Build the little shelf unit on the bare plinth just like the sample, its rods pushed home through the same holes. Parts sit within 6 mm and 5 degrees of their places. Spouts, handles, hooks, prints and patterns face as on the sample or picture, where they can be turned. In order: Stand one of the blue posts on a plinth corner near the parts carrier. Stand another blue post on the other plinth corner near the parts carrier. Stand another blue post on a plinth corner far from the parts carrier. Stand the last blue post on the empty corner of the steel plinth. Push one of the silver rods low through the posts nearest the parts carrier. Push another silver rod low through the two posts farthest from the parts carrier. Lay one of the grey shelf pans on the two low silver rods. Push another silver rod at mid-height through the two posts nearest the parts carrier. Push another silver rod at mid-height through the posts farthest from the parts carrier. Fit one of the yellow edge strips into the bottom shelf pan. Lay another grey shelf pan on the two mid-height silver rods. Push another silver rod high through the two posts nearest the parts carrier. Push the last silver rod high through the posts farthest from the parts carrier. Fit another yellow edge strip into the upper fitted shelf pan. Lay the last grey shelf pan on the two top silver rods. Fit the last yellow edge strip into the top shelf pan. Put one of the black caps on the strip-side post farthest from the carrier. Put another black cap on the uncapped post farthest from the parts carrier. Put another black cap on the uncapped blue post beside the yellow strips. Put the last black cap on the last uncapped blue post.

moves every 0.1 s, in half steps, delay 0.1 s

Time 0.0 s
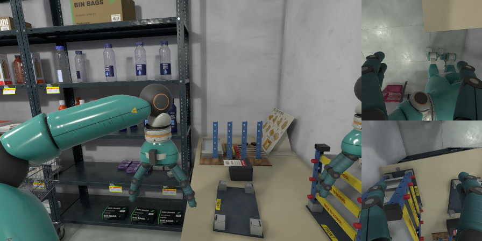C512 R600565351499600501404499528126t500425646i512574647m488574647e635541295 L487569358500600500596500472126t500575645i512426647m488426647e424532324

hold
R500496500e498492494 L500496500
R500488498e492470482 L500488500e500488494
R500478498e490460482 L500478498e502476492
R498468498e498472498 L500468498e502464488
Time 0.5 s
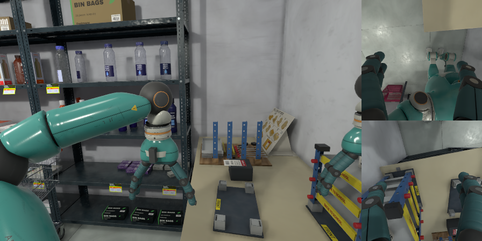C512 R600562350500600501404499528126t500425646i512574647m488574647e634536292 L487566358500600500596500472126t500575645i512426647m488426647e424529323

R498458498502500500500e504484512 L500460498e504456488
R500442494504500500500e502472504 L500452500502500500500e506452486
R498434488506500498500e496456490 L500450500e506452486
R496438484506500498500e494450484 L500452498e506454488
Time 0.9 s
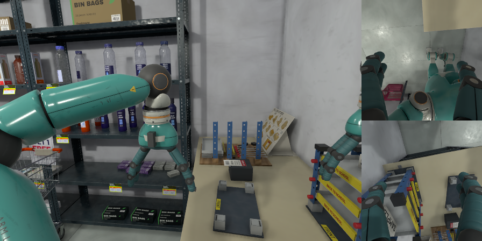C512 R599550349500600504404499528126t500425646i512574647m488574647e633529292 L487556358500600501596501472126t500575645i512426647m488426647e426519320

R496446488504500498500e496454484 L500460500e504456490
R498448490504500498500e496454486 L500462500e502456490
R498442488506500498500e496450484 L500458500e504454490
R496436486506500498500e496450482 L500456500e504454488
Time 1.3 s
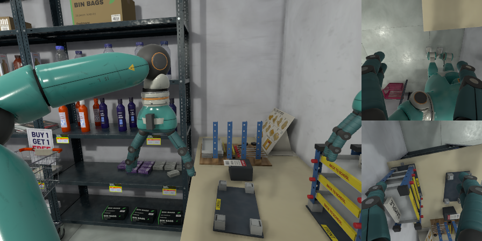C512 R599538346502600507404499528126t500425646i512574647m488574647e632518289 L487547358500600501596501472126t500575645i512426647m488426647e427509318

R496432484508500498500e493446480 L500454500e504450488
R496436484508500498500e495446478 L500456498e502450486
R493434480508500498500e493444476 L500458498e502450486
R493428478508500498500e491442474 L500456498502500500500e504450486
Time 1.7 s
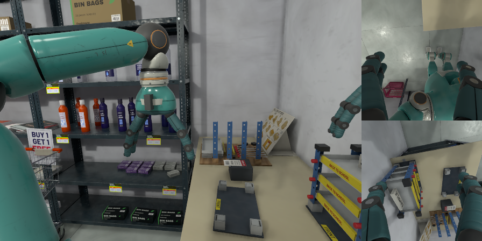C512 R598523343503599513404499528126t500425646i512574647m488574647e631507284 L487537358500600501596501472126t500575645i512426647m488426647e428498315

R491420474510500498500e489438472 L500454500e504448484
R491418472510500498500e489438468 L500454498e506446482
R491418468510500498500e489438466 L500456498e506446482
R491420466512500496500e489438462 L500460498e506446482
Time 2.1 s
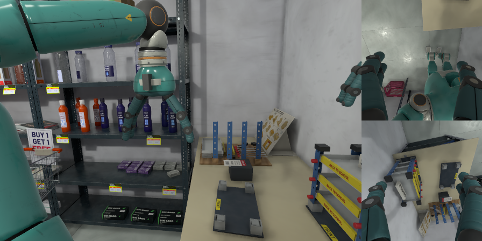C512 R596505337505598521404499527126t500425646i512574647m488574647e629493278 L487527357500600502596501472126t500575645i512426647m488426647e429486312

R489414460514500496500e489436456 L500458500e505446480
R487414456514500496500e487436454 L500460500e506448484
R485410450514500496500e485434448 L500462500e502452490
R483408442516500496500e482434438 L500464500e500458496
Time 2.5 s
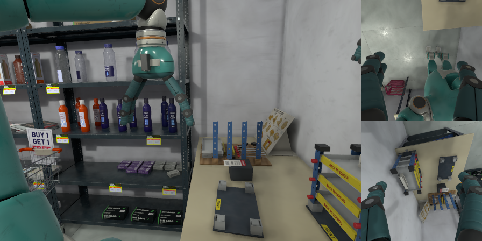C512 R593486327508595531404499527126t500425646i512574647m488574647e626479267 L487518357500600502596501472126t500575645i512426647m488426647e431475309

R482414440516500496500e484438436 L500468504e500466502
R485434450514500496500e488448440 L500480504498500500500e502468502
R489460468508500498500e491466458 L500492506e502482504
R496484486 L502504508498500500500e502498510
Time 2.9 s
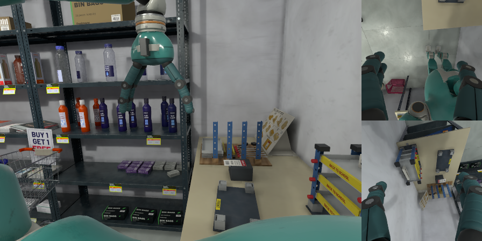C512 R590471316511591541404499527126t500425646i512574647m488574647e623467255 L487513358500600501596500472126t500575645i512426647m488426647e431468309

L502508508e502508514
R500496500502500500500
hold
hold
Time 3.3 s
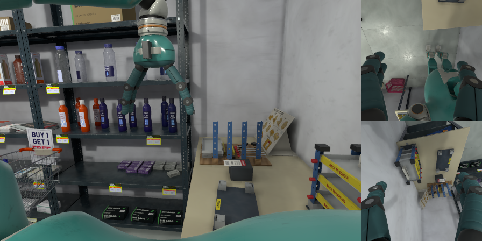C512 R590471317510591540404499527126t500425646i512574647m488574647e624468255 L487515359499600500596500472126t500575645i512426647m488426647e432469311

hold
hold
hold
hold
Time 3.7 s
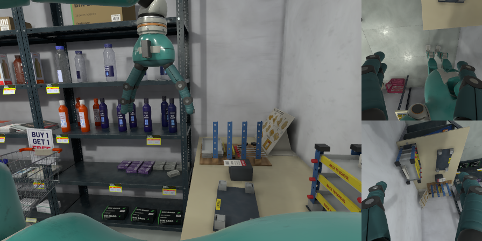C512 R590471317510591540404499527126t500425646i512574647m488574647e624468255 L487515359500600500596500472126t500575645i512426647m488426647e432469311

hold
hold
hold
B500501500
B500503499
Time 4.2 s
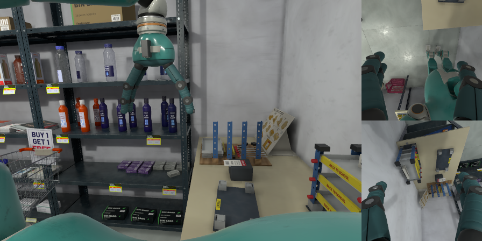C512 R590471317510591540404499527126t500425646i512574647m488574647e623468255 L487514359500600500596500472126t500575645i512426647m488426647e431469310

B500506499
B500509499
B500512498
L498500500 B499514497
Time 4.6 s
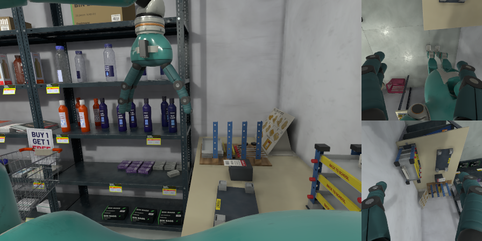C512 R588471317510591541404499528126t500425646i512574647m488574647e620468255 L485514359499600500596500472126t500575645i512426647m488426647e428469312

B499516497
B500517497
B500520497
B499522497
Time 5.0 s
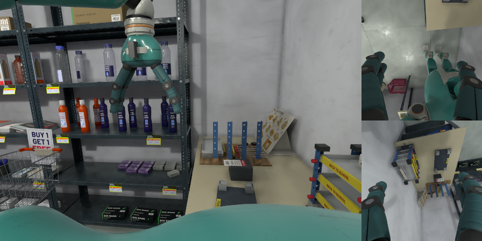C512 R582471318511591541404499528126t500425646i512574647m488574647e615468256 L479514361500600500596500471126t500575645i512426647m488426647e423469314

B499525496
B499527495
B500528495
B500530495
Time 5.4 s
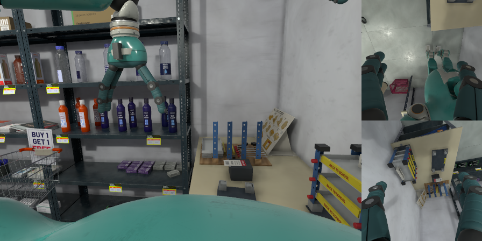C512 R571471320511591540405499530126t500425646i512574647m488574647e602468258 L469514365500600500595500470126t500575645i512426647m488426647e411469319

B499532495
B499533494
B499534494
B499536494
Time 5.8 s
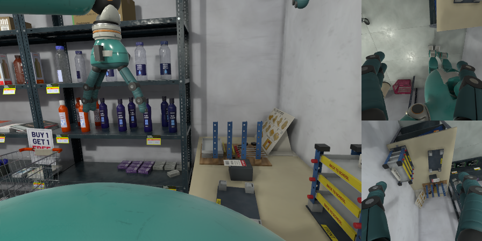C512 R559471323512591540405499531126t500425646i512574647m488574647e588468260 L457514369500600500595500468126t500575645i512426647m488426647e398469324

B499537494
B499537493
B499538493
B499539493
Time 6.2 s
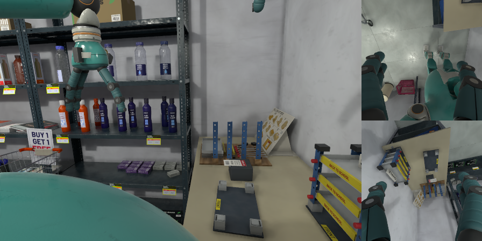C512 R545471326513591540406499533126t500425646i512574647m488574647e572468263 L444514374500600500594500466126t500575645i512426647m488426647e384469331

B499540494
B499541493
B500540493
B500540493
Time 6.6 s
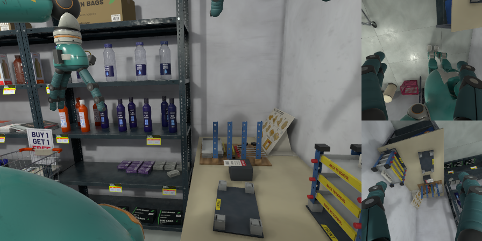C512 R529471330514591540406499535126t500425646i512574647m488574647e555468266 L430514380500600500593500464126t500575645i512426647m488426647e369469338

B499540493
B499540493
B499539494
B499539494
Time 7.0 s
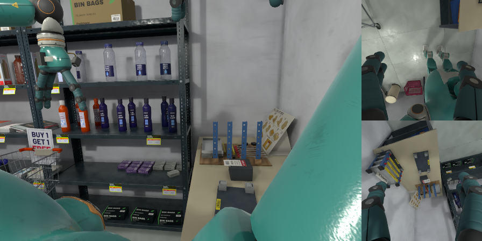C512 R516471334514591539407499537126t500425646i512574647m488574647e543468269 L417514386500600500593500463126t500575645i512426647m488426647e357469344

B499538493
B499537493
B499536494
B499535494
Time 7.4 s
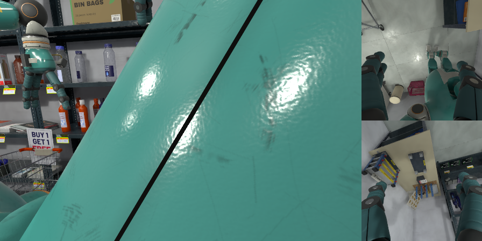C512 R500471339515591539408499539126t500425646i512574647m488574647e523468274 L402514393500600500592500461126t500575645i512426647m488426647e340469353

B499534494
B499532495
B500530495
B500529495
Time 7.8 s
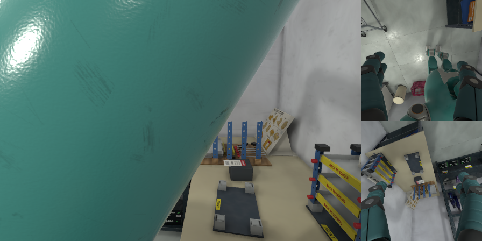C512 R487471343516591539409499540126t500425646i512574647m488574647e510468277 L390514399500600500591500459126t500575645i512426647m488426647e328469359

B499527495
B499525496
B499523496
B500522496
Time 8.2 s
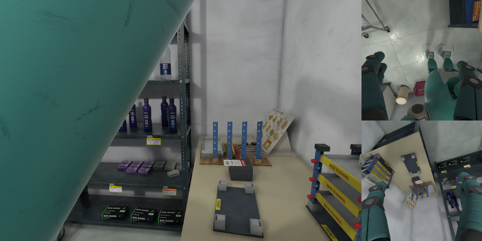C512 R477471346517591539409499542126t500425646i512574647m488574647e500468280 L381514403500600500591500458126t500575645i512426647m488426647e318469365

B500519497
B500517498
R502500500 B499514498
B499512498
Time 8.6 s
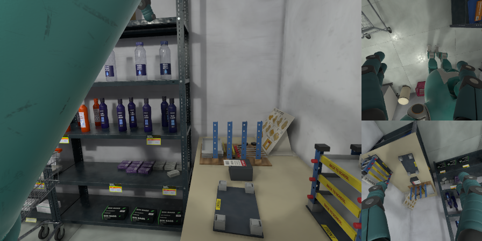C512 R470471349517591538409499542126t500425646i512574647m488574647e492468282 L375514407500600500590500457126t500575645i512426647m488426647e312469369

B500509498
B500507498
B500505499
hold
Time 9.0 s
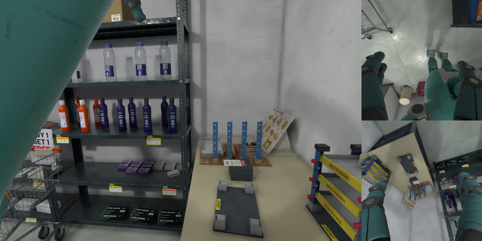C512 R467471350517591538410499543126t500425646i512574647m488574647e489468283 L372514408500600500590500456126t500575645i512426647m488426647e309469370

B503501500
B508504498
B515508496
B522511495
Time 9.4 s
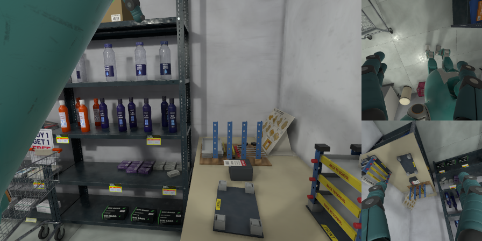C512 R467470351517591539410499543126t500425646i512574647m488574647e489468286 L373514410500600501590501456126t500575645i512426647m488426647e310469374

B529515493
B535518492
B540520490
B545522489
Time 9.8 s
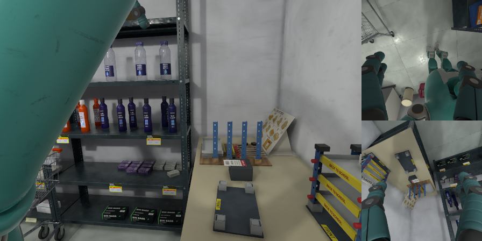C512 R468471365518591538411499545126t500425646i512574647m488574647e488468300 L374514426500600500589500454126t500575645i512426647m488426647e311469393

B550525488
B554527487
B557529486
B560530486
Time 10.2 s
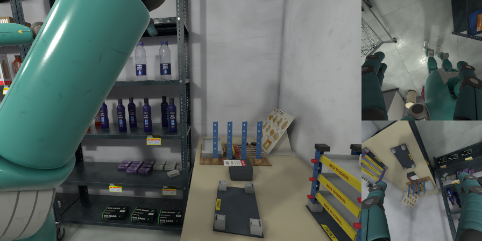C512 R470471387519591537413499549126t500425646i512574647m488574647e488468322 L379514451500600500587500451126t500575645i512426647m488426647e315469421

B563531485
B564532485
B564532485
B564532485
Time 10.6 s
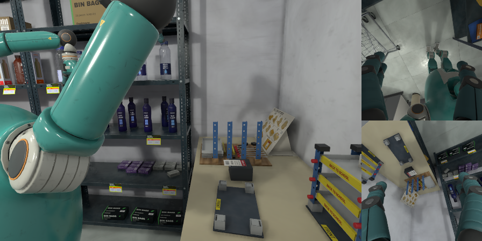C512 R474471414521591536415499552126t500425646i512574647m488574647e489468349 L386514482500600500585500447126t500575645i512426647m488426647e320469455

B562531485
B561530485
B558529486
B555527487
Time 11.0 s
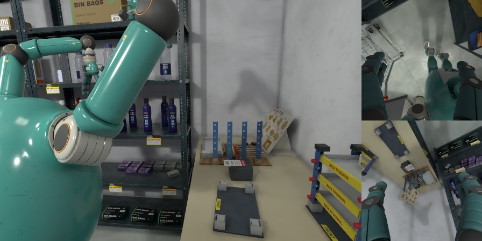C512 R478471440523591535417499556126t500425646i512574647m488574647e491468374 L394514512500600500582500443126t500575645i512426647m488426647e327469488

B551525488
B547524488
B541521490
B536518491
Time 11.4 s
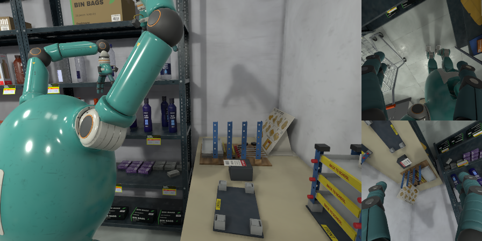C512 R483471461524591534420499559126t500425646i512574647m488574647e493468393 L401514537500600500580500440126t500575645i512426647m488426647e333469513

B530515493
B524512494
B517509496
B510505498
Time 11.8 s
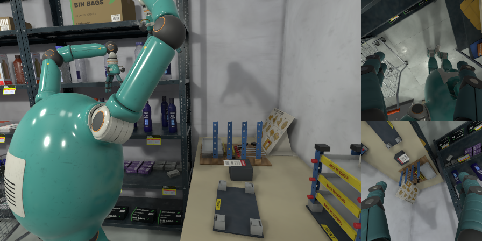C512 R486471473525591534421499561126t500425646i512574647m488574647e494468403 L406514550500600500579500439126t500575645i512426647m488426647e337469526

hold
hold
hold
hold
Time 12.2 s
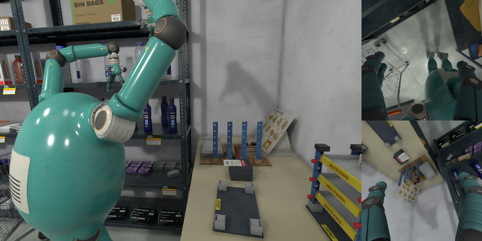C512 R487471474525591534421499561126t500425646i512574647m488574647e494468404 L406514551500600500579500438126t500575645i512426647m488426647e337469527

hold
hold
hold
hold
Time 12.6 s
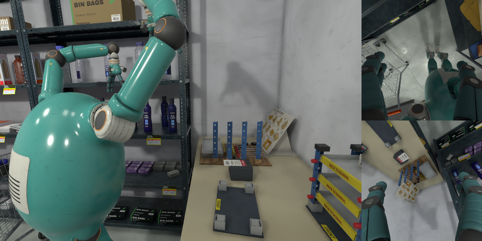C512 R487471474525591534421499561126t500425646i512574647m488574647e494468404 L406514552500600500579500438126t500575645i512426647m488426647e337469527

L498502508492486492500t500495500i500505500m500505500e490516518
L498504518484470484500t500488500i500512500m500512500e479526527
L495506528473452477500t500488500i500512500m500512500e465532527
L493504534467438469500t500490500i500511500m500511500
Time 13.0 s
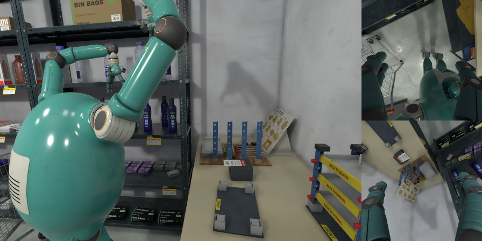C512 R487471474525591534421499561126t500425646i512574647m488574647e494468404 L406515554508599493587490451116t500567646i512434647m488434647e333474532

L485506536461432467500t500493500i500511500m500511500
L479506537455432469500t500494500i500511500m500511500
L475504537453434471500t500494500i500511500m500511500
L471506537451436473500t500494500i500511500m500511500
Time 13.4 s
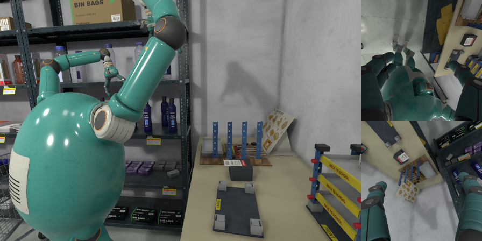C512 R487471474525591534421499561126t500425646i512574647m488574647e494468404 L404516561539589476592461506094t500558646i512447647m488447647e319484535

L465514537445438477500t500493500i500511500m500511500
L459522533439442480500t500492500i500511500m500511500
L457532531435444480500t500491500i500512500m500512500
L457538529434448482500t500491500i500512500m500512500
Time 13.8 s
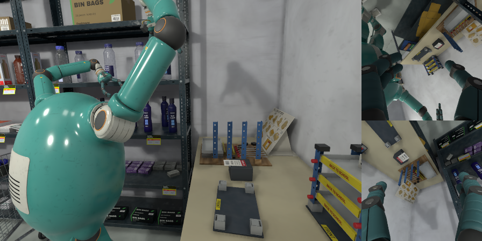C512 R487471474525591534421499561126t500425646i512574647m488574647e494468404 L396519568567567467568462562073t500550646i512459647m488459647e304500536

L457546523430454484500t500491500i500512500m500512500
L458556515428458484500t500492500i500512500m500512500
L460562509426462486500t500489500i500513500m500513500
L464564503424466486500t500488500i500513500m500513500
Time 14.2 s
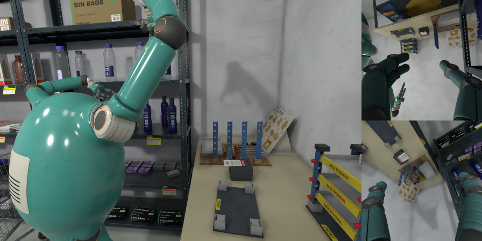C512 R487471474525591534421499561126t500425646i512574647m488574647e494468404 L388529572586538466538498593049t500540646i512473647m488473647e291519533

L470568493420472484500t500488500i500506500m500506500
L478572483418478482500t500487499i500505499m500505499
L483572474417484480500t500487499
L489572468417488480500t500494498i500507498m500507498
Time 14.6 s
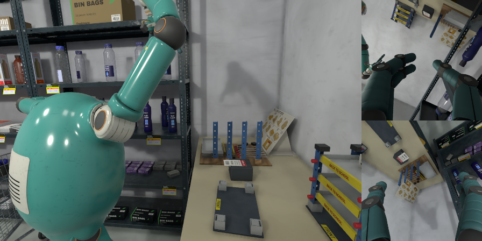C512 R487471474525591534421499561126t500425646i512574647m488574647e494468404 L382543570595506471523550584026t500525646i512482647m488482647e284535525

L497564462419494478500t500497500i500501500m500501500
L505556456417498474500t500496499i500503499m500503499
L513546448419504472500t500487496i500507497m500507497e495570468
L519538444421508470500t500499500i500500501m500500501e501570470
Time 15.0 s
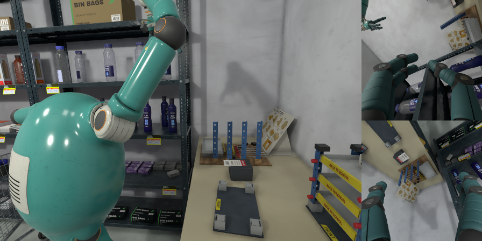C512 R487471474525591534421499561126t500425646i512574647m488574647e494468404 L382555561594472482533585541016t500519645i512486646m488486646e281550517

L523530441423512466500t500495498i500504499m500504499e505576466
L525522441423516464500t500504502i500495502m500495502e511584460
L525502443427522460500t500502502
L525488445433526454500t500503502
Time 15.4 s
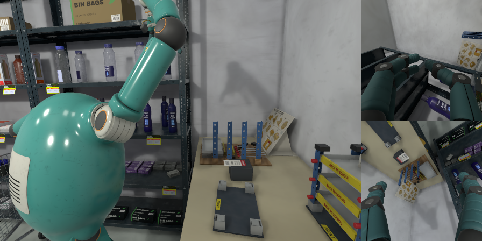C512 R487470474525591534421499561126t500425646i512574647m488574647e494468404 L387559549581441498558580486010t500515644i512488645m488488645e284568509

L527478447437528452500
L527474449441526455500
L521478459453520463500
L513484472467514475500
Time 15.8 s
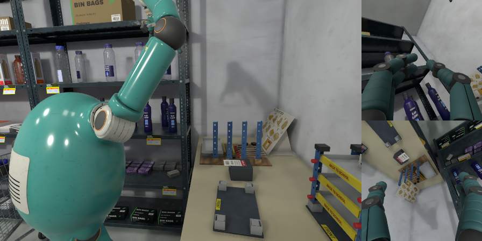C512 R487471474525591534421499561126t500425646i512574647m488574647e494468404 L392554539557420518573540444015t500517645i512485646m488485646e292584501

L506492486484508488500
hold
hold
L500502502502500500500
